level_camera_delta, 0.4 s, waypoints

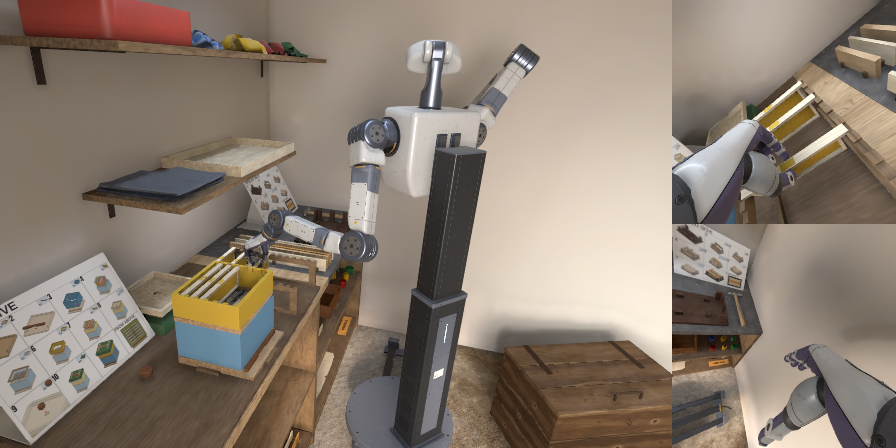R 535 373 1938, 0 100 0, -50 0 86, 96, tips 15 -12 123, 21 106 124, 4 106 125, -13 107 122, -28 104 102. L -260 706 1378, 1 100 0, 96 -1 -26, 7, tips 15 -31 125, 15 -63 126, 6 -44 74, -10 -40 66, -22 -39 59. Base. Camera 835, 2 36 93, 100 -5 0

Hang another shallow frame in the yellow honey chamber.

R500500500 L500501500500500500493t500494500i501507500m500500500r500500500l500500499 B500500500
